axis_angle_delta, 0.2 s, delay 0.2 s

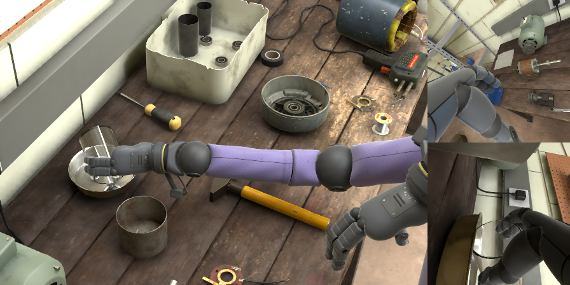R 653 -667 74, 40 -79 -47, 90 24 36, 67, tips 16 -1 106, 26 82 107, 7 82 107. L 405 -82 375, 0 0 -100, -100 0 0, 83, tips 17 11 104, 26 -92 107, 7 -92 107. Camera 828 417 1110, -27 -69 -67, -94 33 3

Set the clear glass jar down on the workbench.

right position: -0.1 0.3 0.1; rotation: -0.98 -0.15 -0.10 4.3; gripper: 5.3; thumb: 0.0 3.6 -0.3; index: 0.0 -2.6 -0.3; middle: 0.0 -1.4 0.0
left position: 0.0 0.0 0.0; rotation: -0.68 -0.73 -0.01 0.1
